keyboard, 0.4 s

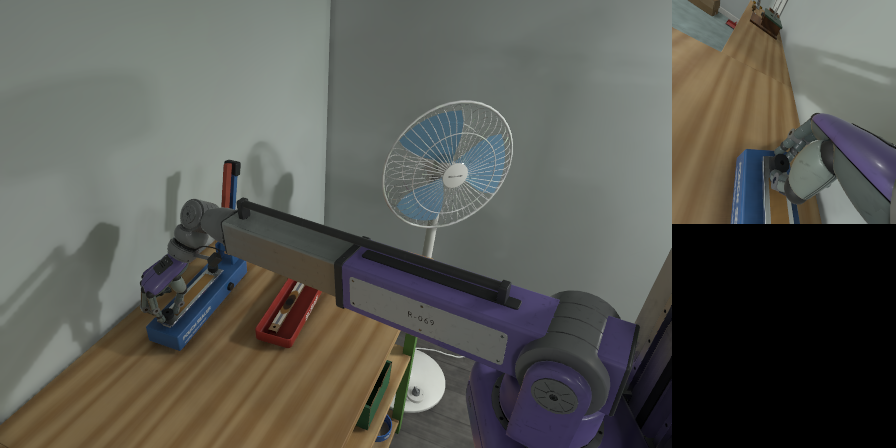R -338 778 795, 1 100 0, -80 1 -60, 18, tips 15 31 121, 24 64 123, 6 63 122, -9 31 77, -18 32 69. Base. Camera 860, 2 56 83, 100 -4 0

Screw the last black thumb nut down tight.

> e48 x17 thumb 0 4 -1 index 0 -4 -1 middle 0 -4 -1 ring 0 -1 -3 little 1 -1 -5
